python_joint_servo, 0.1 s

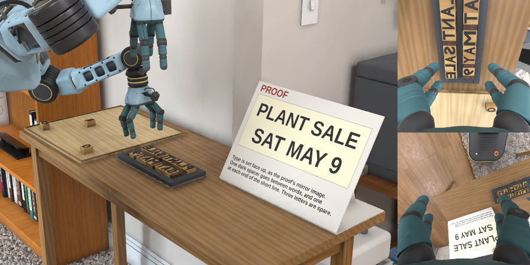R joints 134 75 -105 125 -64 106 143, 343 -279 425, 0 0 -100, 0 100 0, 112, tips 19 -66 131, 19 66 131, -19 66 131, -19 -66 131. L joints 13 15 -27 111 21 -110 56, 415 131 112, 6 -6 -100, -93 -38 -4, 79, tips 18 48 131, 19 -47 131, -19 -47 131, -19 47 131. Torso joints 738. Base. Camera 47 -1586 736, 28 90 -34, 95 -30 0
right.servo_j([2.342, 1.300, -1.826, 2.183, -1.117, 1.854, 2.493])
right.gripper.move(0.112)
right.move_thumb(0.019, -0.066, 0.131)
right.move_index(0.019, 0.066, 0.131)
right.move_middle(-0.019, 0.066, 0.131)
right.move_ring(-0.019, -0.066, 0.131)
left.servo_j([0.223, 0.257, -0.468, 1.936, 0.375, -1.917, 0.972])
left.gripper.move(0.079)
left.move_thumb(0.018, 0.048, 0.131)
left.move_index(0.019, -0.047, 0.131)
left.move_middle(-0.019, -0.047, 0.131)
left.move_ring(-0.019, 0.047, 0.131)
torso.move(0.738)
base.move(0.000, 0.000, 0.000)

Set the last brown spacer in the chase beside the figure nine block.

right.servo_j([2.343, 1.302, -1.825, 2.184, -1.115, 1.854, 2.494])
left.servo_j([0.388, 0.110, -0.460, 1.842, 0.424, -1.975, 0.999])
left.gripper.move(0.080)
left.move_index(0.019, -0.048, 0.131)
left.move_middle(-0.019, -0.048, 0.131)
left.move_ring(-0.019, 0.048, 0.131)
